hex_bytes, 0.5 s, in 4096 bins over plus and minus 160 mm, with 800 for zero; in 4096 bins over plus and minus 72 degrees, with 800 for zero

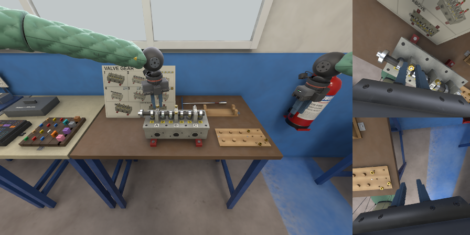R 559 379 506, 0 100 0, 99 0 14, 28. L -91 369 544, 0 100 0, 94 0 34, 21. Base. Head 0 39. Camera 531, 0 64 77, 100 0 0

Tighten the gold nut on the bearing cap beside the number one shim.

800800800800800800BF57FC8037FA7FE802255CF0800800800800800
